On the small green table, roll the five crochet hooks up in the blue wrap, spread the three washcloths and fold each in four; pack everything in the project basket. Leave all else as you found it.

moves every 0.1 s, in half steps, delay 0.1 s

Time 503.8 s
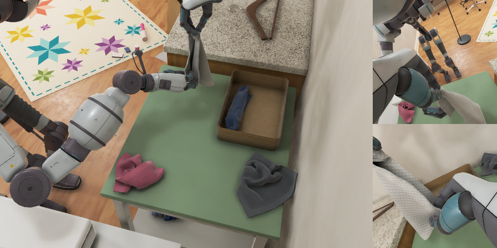C550 R500731503542547578588500452000t522548652i530570654m506569653e381745393 L508682510500600501600500494000t525449652i529429655m506436652e449625570

hold
hold
hold
hold
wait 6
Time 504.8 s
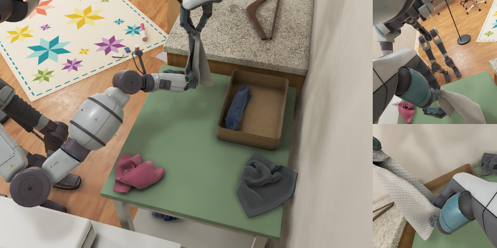C550 R500731503542547578588500452000t521548652i530570654m506569653e381745393 L508682510500600501600500494000t525449652i529429655m506436652e449625570

hold
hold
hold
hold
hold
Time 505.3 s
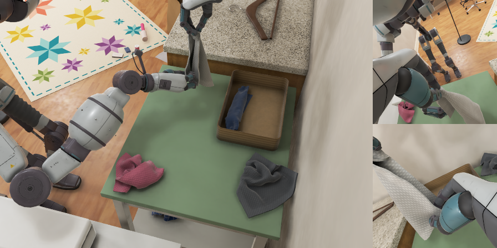C550 R500731503542547578588500452000t521548652i530570654m506569653e381745393 L508682510500600501600500494000t525449652i529429655m506436652e449625570

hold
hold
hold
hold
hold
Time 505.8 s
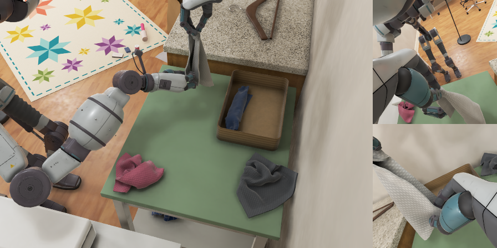C550 R500731503542547578588500452000t521548652i530570654m506569653e381745393 L508682510500600501600500494000t525449652i529429655m506436652e449625570

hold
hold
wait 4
R501498497498498501500 L500500500498498501500
R502498495496498500500 L502500499498496501500
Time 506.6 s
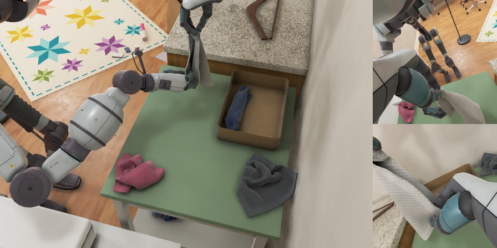C550 R500731503542547578588500452000t521548652i530570654m506569653e381745393 L508682510500600501600500494000t525449652i529429655m506436652e449625570

R501496488494498501500 L504500500500490500500
R500494484493498504500 L504500500500482500500
R504490478491496505500 L505500502500474500500
R504490473489496506500 L507502501500468500500e505522527
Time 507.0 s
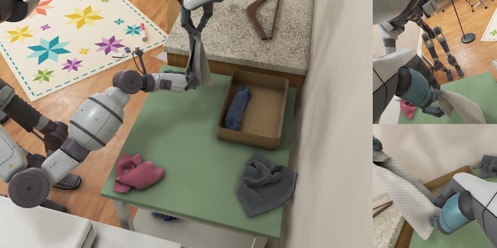C550 R500730500540550576589500453000t521548652i530570654m506569653e382741391 L509682510500600500600500502000t525449652i529429655m506436652e449626571

R505490470488496507500 L507502501498466501500
R506488472488496507500 L507502501498466501500
R506486472488496507500 L507502501500466500500
R503486471488496507500 L507502501500466500500e500518534
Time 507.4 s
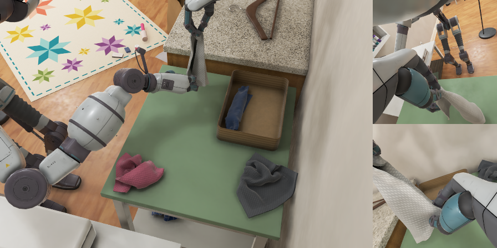C550 R501729494536558573590500456000t521548652i530570654m506569653e384734385 L511683510500600500597500526000t524449652i529429655m506436653e449629576

R504484473488496507500 L507502501497466499500
R506486474488496507500 L508504502497466499500
R506486474487494505500 L507504501500466500500e497518538
R506484474487494505500 L509504500500464500500
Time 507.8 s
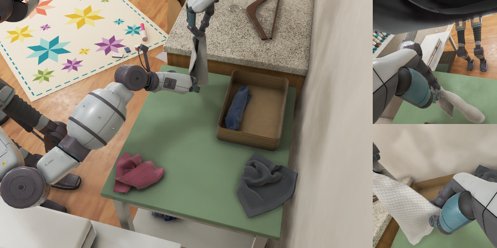C550 R502726489531566569591500459000t521548652i530570654m506569653e386726381 L512684510500600500587500549000t524449652i529429655m506436653e449631583

R505484475487496505500 L509506500497464499500e496518543
R506484477488496507500 L507504501497466499500e496520543
R506486477486496508500 L505504502497466499500e497526545
R506484477487496505500 L507504501499466498500e497524540
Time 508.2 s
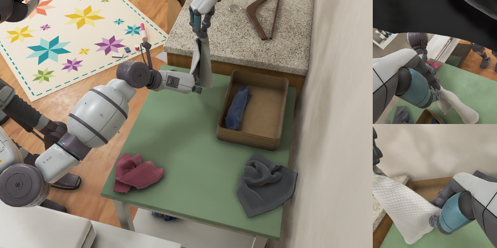C550 R502723483526573563592500462000t521548652i530570654m506569653e389718378 L514685510500600500571500570000t523449652i529430655m506435653e449636591

R506484477487496505500 L507508501500466500500
R507484478487496505500 L507508501498466501500
R508482480487496505500 L507504501497466499500
R506484481487496505500 L507506501499466498500
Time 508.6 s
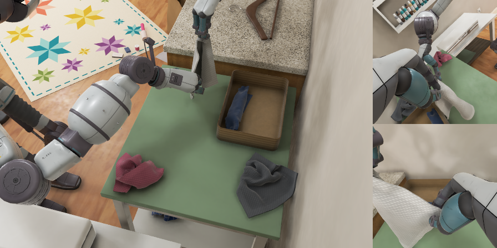C550 R504720478522580557593500465000t521548652i530570654m506569653e391711376 L515686510499600500551500586000t523449652i529430655m506435653e447639599

R506482481487496505500 L507508501499466498500e484490534
R506480481487496505500 L507510501498466501500e483488532
R507482483487496505500 L507510501498466501500
R508482485487496505500 L507508501499466498500
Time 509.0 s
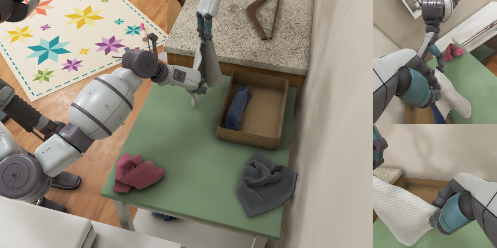C550 R505717473517585549595500467000t521548652i530570654m506569653e394705376 L517688510499600500528500596000t523449652i529430655m506435653e444638605

R508482485487496505500 L508510502499466498500
R506480486487496505500 L507510501499466498500
R507482487487496505500 L507510501499466498500e484484525
R508482489486496503500 L506510499499466498500e485480519
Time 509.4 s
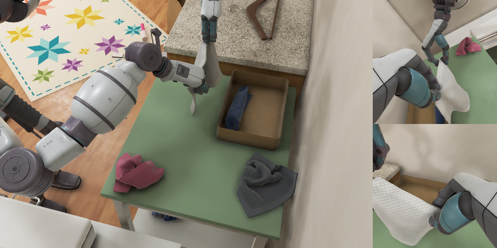C550 R506713470513590543595500470000t521548652i530570654m506569653e396699376 L519690510499600500506500600000t522449652i529430655m506435653e441636611

R508482489486496503500 L507512501500466500500e484484520
R508484489487496505500 L506514503500466500500e483482518
R509480491488496504500 L507512501499466498500e484476513
R508480494488496502500 L506512499499466498500
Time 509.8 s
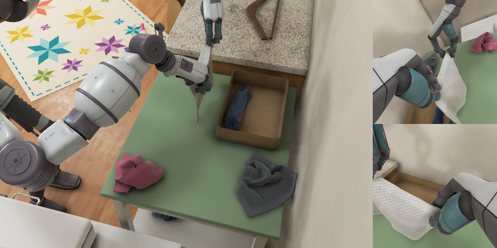C550 R507710467510594534596500473000t521548652i530570654m506569653e399693378 L520692510499600500481500598000t522449652i529430655m506435653e438632614

R510482493486496503500 L507512501499466498500e490486510
R511484494486496503500 L507514501500466500500e492496511
R509484495486496503500 L507516501500466500500e496502509
R510482497486496503500 L509516500501466497500e497500506
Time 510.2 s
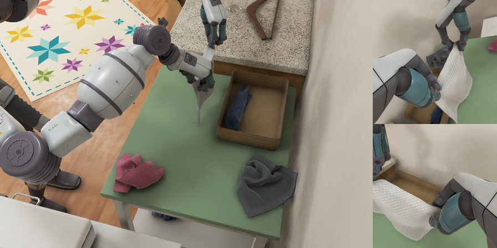C550 R509706465506597524597500476000t521548652i530570654m506569653e403687380 L522695510499600500454500589000t522449652i529430655m506434653e436629616

R510482497486496503500 L507514501501466497500e497500506
R511482499488496502500 L506514499500466500500e499502503
R509486500488496502500 L507516501500466500500e501504502
R510490502486496503500 L506518499500466500500e504506498
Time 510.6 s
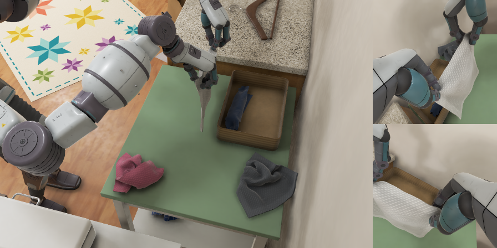C550 R511702464503599514598500479000t521548652i530570654m506569653e406682383 L524698510500600499433500574000t521449652i529430655m506434653e435630617

R512500501486496503500 L509516500501466497500e504506498
R510514502486496503500 L507518501502466499500e507514496
R510512502489496501500 L506514499500470500500e505504493
R508510502491496500500 L504512500500478500500
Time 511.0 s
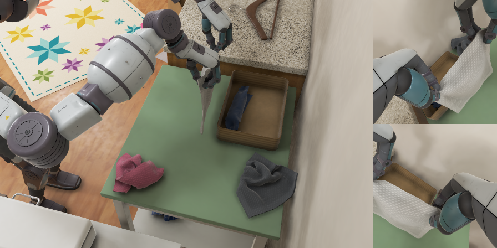C550 R513702464501600505598500482000t521548652i530570654m506569653e409678386 L525702511500600500416500555000t521448652i529431655m506434653e436632617

R504508503494498501500 L502506499502486499500
R501504502 L500504500502490499500
R500502500
hold
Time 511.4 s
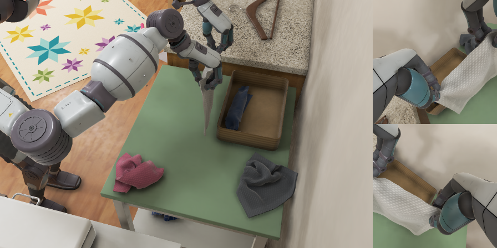C550 R514704464500600500599500484000t521548652i530570654m506569653e411678388 L526704510500600500410500544000t521448652i529431654m506434653e437631615

hold
hold
hold
hold
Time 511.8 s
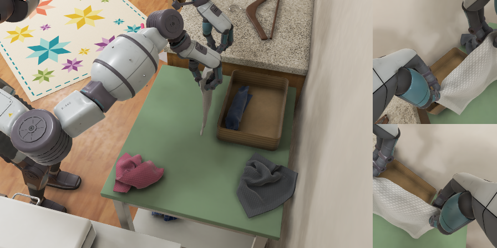C550 R514704464500600500599500484000t521548652i530570654m506569653e411678388 L526704510500600500410500543000t521448652i529431654m506434653e437631615

hold
hold
hold
hold
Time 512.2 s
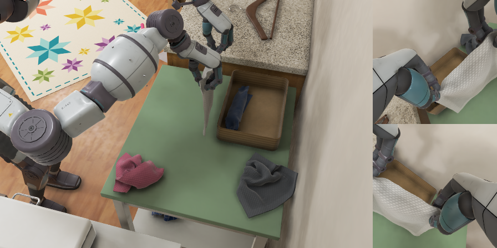C550 R514704464500600500599500484000t521548652i530570654m506569653e411678388 L526704510500600500410500544000t521448652i529431654m506434653e437631615

hold
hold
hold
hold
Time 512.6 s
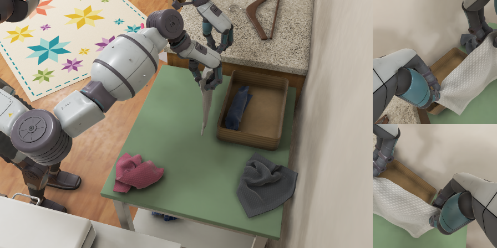C550 R514704464500600500599500484000t521548652i530570654m506569653e411678388 L526704510500600500410500544000t521448652i529431654m506434653e437631615

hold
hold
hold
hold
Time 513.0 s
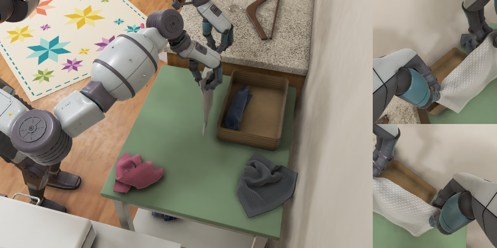C550 R514704464500600500599500484000t521548652i530570654m506569653e411678388 L526704510500600500410500544000t521448652i529431654m506434653e437631615

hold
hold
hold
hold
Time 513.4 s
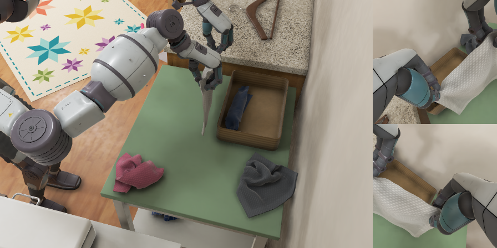C550 R514704464500600500599500484000t521548652i530570654m506569653e411678388 L526704510500600500410500544000t521448652i529431654m506434653e437631615

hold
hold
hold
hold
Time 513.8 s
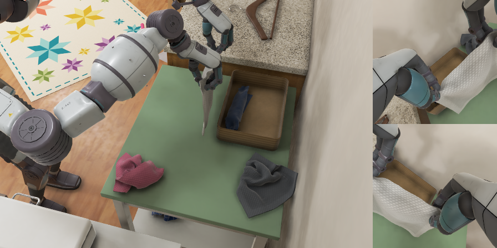C550 R514704464500600500599500484000t521548652i530570654m506569653e411678388 L526704510500600500410500544000t521448652i529431654m506434653e437631615

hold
R504506498 L504508498
R506512499 L505518497500498500500
R508522498 L508532498500496500500
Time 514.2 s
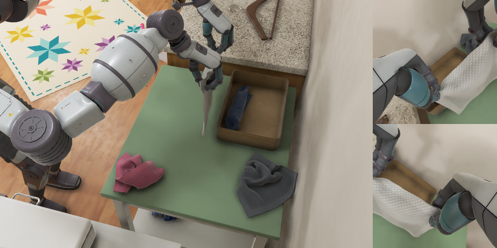C550 R515705464500600500599500484000t521548652i530570654m506569653e411678388 L526705510500600500410500543000t521448652i529431654m506434653e437631615

R510528497 L510540497
R508536498 L506552499500496500500e508512494
R500540500 L500556500500496500500
R480538504 L482550505500496500500
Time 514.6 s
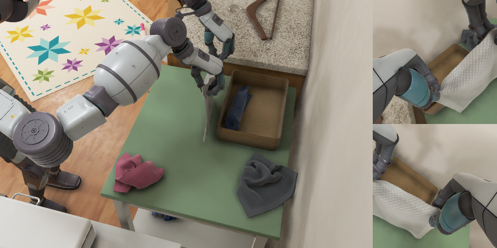C550 R516711464500600500599500484000t521548652i530570654m506569653e411681388 L528714510500600500409500541000t521448652i529431654m506434653e439634613

R464536508 L464540508
R456530510 L454528511
R452528512 L452528512e486502525
R452530512 L455530513
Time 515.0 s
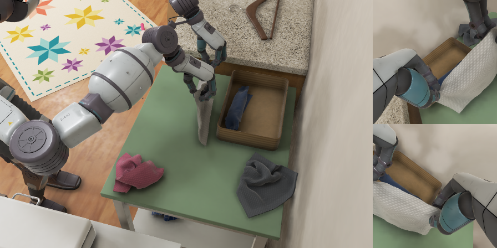C550 R509719465500600500599500484000t521548652i530570654m506569653e408685385 L520722512500600500408500540000t521448652i529431654m506434653e438637616

R456532510 L456532510500500500500
R456534510 L457534509
R456538510 L458534511
R457538509500502500500 L460534510
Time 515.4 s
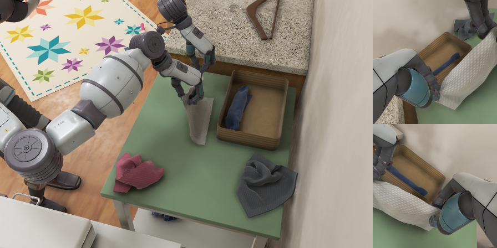C550 R499726467500600500599500484000t521548652i530570654m506569653e404689382 L511729514500600500408501540000t521448652i529431654m506434653e436639622

R458536511 L462534509
R458540511 L462536509e494540526
R457540509499502503500 L462536509
R457540509 L463538511
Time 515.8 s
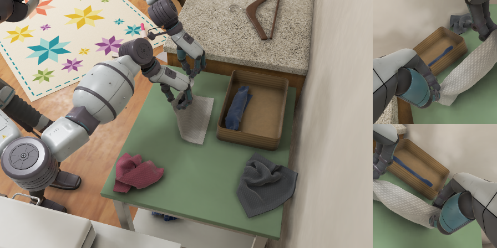C550 R491733469501600500599499483000t521548652i530570654m506569653e401694379 L504735515500600500408501540000t521448652i529431654m506434653e434644627

R458538511 L462534509
R457538509500502500500 L462536509
R456538510 L462534509
R457540509 L460536510e493514513
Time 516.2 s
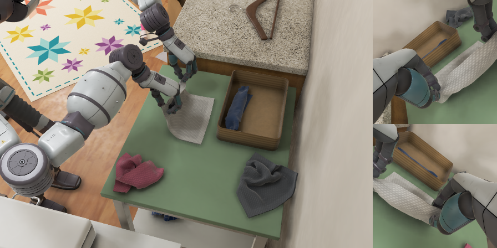C550 R481742472501600500598499481000t521548652i530570654m506569653e398698377 L495744518500600500408500540000t521448652i529431654m506434653e433650631

R460540510501502502500 L463534511
R458540511 L462534509
R456538510500502500500 L460534510501502502500
R456536510500502500500 L460534510
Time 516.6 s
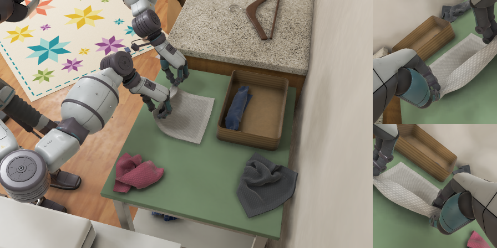C550 R473749474500600500598500480000t521548652i530570654m506569653e395704376 L487750520500600500408500540000t521448652i529431654m506434653e431654634

R454538511 L460532510500502500500e490516512
R454538511498502501500 L458532511500502500500e491514514
R456536510498504501500 L459530508500504500500
R462532509 L464528508
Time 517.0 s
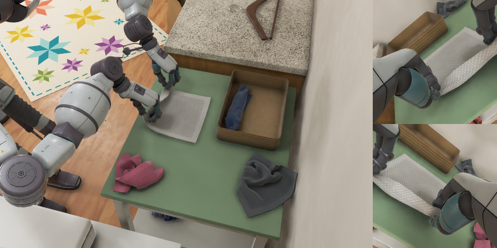C550 R462758476500600500598499479000t521548652i530570654m506569653e392709376 L478758522500600500409500541000t521448652i529431654m506434653e429658637

R470524507500502500500 L472520508
R476522506 L479518507
R484514504 L484514504499502503500
R492506502
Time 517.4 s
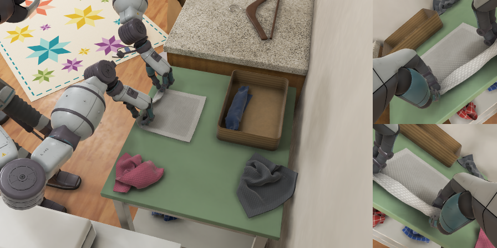C550 R456763478501600500597499477000t521549652i530570654m506569653e390713376 L472763523500600500409500542000t521448652i529431654m506434653e428662639

L497502499500500500500
hold
hold
R497500499500502496500 L498500501497500495500
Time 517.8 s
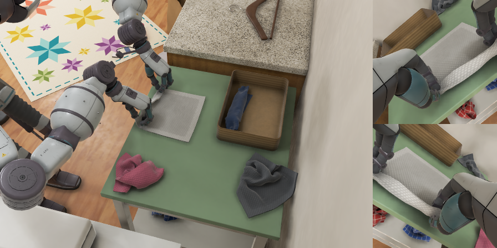C550 R455764478500600500597500477000t521548652i530570654m506569653e390713376 L471763523500600500410500543000t521448652i529431654m506434653e427662639

R496500500499502489500 L495500503496500488500
R492500502497500486500 L493502504495500487500
R492500502497500486500t502510497i500493498 L493500504492500486500e485516515
R494502501497500486500t502507498i500495498m500499500 L495500503492500486500t503485494i500512495m501503498
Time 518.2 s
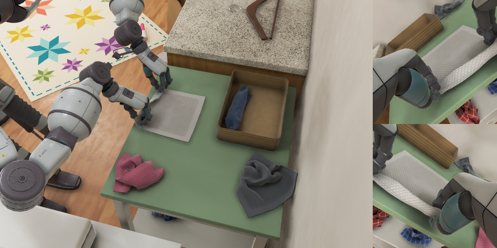C550 R454764478508600498597492477000t521549652i530570654m506569653e389714375 L471763524508600497410508543000t521448652i529431654m506434653e425665642

R495500503496500484500t501506499 L495500503492500486500t501497499i501505498m500499500
R494502506496500484500t501503499i500497499m500501500e518470500 L495504503493500488500t501508501i501496500m500493501
R496500505497500486500t500498500i500501500m499502500e542418498 L496500502494500485500t500507501i500499500m500496501
R496498505495500487500t500491501i500506500m499507500e561384508 L495500503493500488500t500510501i500495500m500493501
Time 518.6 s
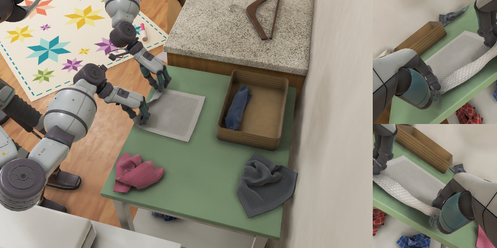C550 R453764478518598496596482477001t521549652i530570654m506570654e389713375 L470763524516598492411518542000t521450652i530430654m506431654e422669645

R494500501496500488500t500492502i500505501m500504501e566366517 L495502503493500488500t500506501m500497501
R495500496498500492500t500493501i500505501m500504501e547392516 L495502503495500491500i500496500m500496500
Rt500498500e521446509 L496500502
R496500497t500496500i500503500m500504500 Lt500503500i500497500m500497500
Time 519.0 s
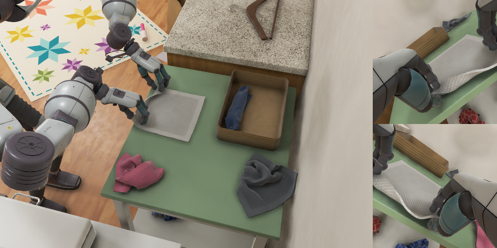C550 R453764479528596494593472478015t521540653i530576655m506575655e400689378 L469763525525596488413527541014t521460653i530425654m506425654e420673647

Rt500497500m500503500 L497500499
R497498499i500502500m500503500 L496500502t500503500i500497500m500497500
R496498502m500501500 Lt500501500m500498500
R496500502t501497500i500503500m500503500 L496500502t500503500i500497500m500497500
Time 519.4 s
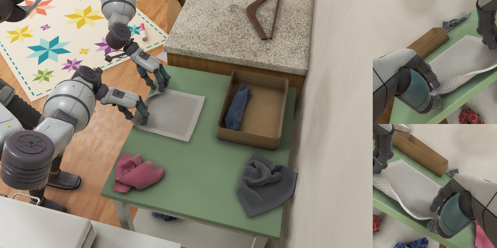C550 R452763478527596494593473477021t521537653i530579655m506579655e401687378 L469763525525596488413527541020t521462653i530422654m506422654e419673648

R496500502t501494500i500506500m500506500 L496500502t500506500i500495500m500494500
Rt500491500i500509500m500509500 Lt500509500i500492500m500492500
Rt500491500i500509500m500508500 Lt500509500i500491500m500491500
hold
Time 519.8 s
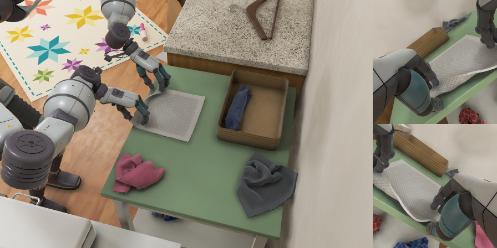C550 R452763479527596494594473477033t521532653i530585655m506585655e401687378 L468763525525596488413527541031t521468653i530416654m506416655e419673648

hold
Rm500501500
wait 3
L500498500t501503500i500497500m500497500
L500498500502498504500t501507500i500494500m500494500
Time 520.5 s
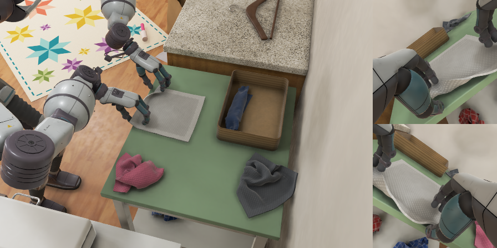C550 R452763479527596494594473477044t521526653i530590655m506590655e401687378 L468763525525596488413527541043t521474653i530410654m506410655e419673648

L504496500503494505500
L506496499505492509500t500501500i500500501m500500499
L508496498506492511500t500501500i500499500m500499500
L511496499505494513500t500504500i500496500m500496500
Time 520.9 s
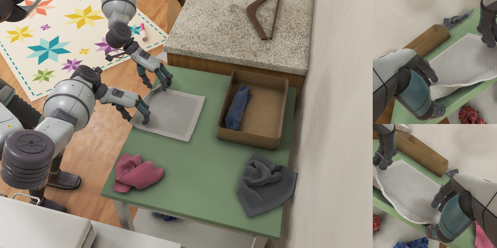C550 R452763479527596494594473477044t521526653i530590655m506590655e401687378 L469762525521597491411523538054t522479653i530405655m506405654e420671647

L515498499507496517500
L517502498507498517500e522470477
L514506497507500517500
L508510498508500514500
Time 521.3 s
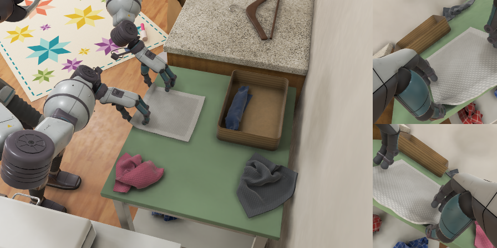C550 R452763479527596494594473477044t521526653i530590655m506590655e401687378 L471762525511599495408512536061t521483653i530401655m506401654e424667643

L496510502505500509500
L488506504502500504500
R498500501 L480502506
L480500504
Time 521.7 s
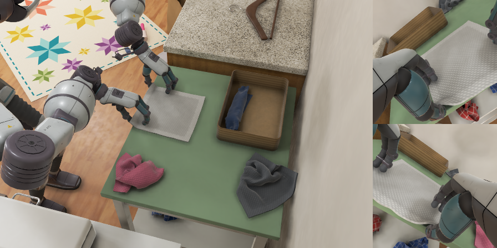C550 R452763479527596494594473477044t521526653i530590655m506590655e401687378 L471764525504600499407504537062t521483653i530401655m506401654e426665641

L480500504
L481500503
L482500505
L480502506
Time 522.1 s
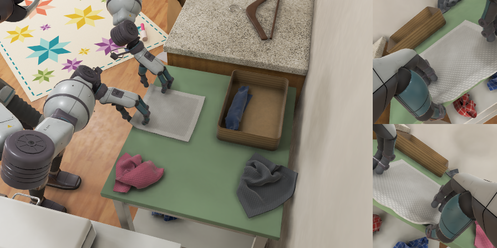C550 R452763479527596494594473477044t521526653i530590655m506590655e401687378 L467764526504600499407504537062t521483653i530401655m506401654e425666643

L479502507
L480500504499500498500e493500508
L481500503e493502508
L480502504498500496500e491504509
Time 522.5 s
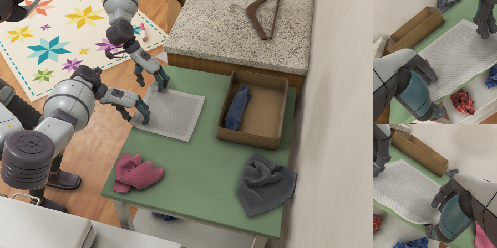C550 R452764479527596494594473477044t521526653i530590655m506590655e401687378 L462764527504600498407505537062t521483653i530401655m506401654e423667645

L479504507498500492500
L479504507496500488500
L480506506495500487500
L482508505494500485500
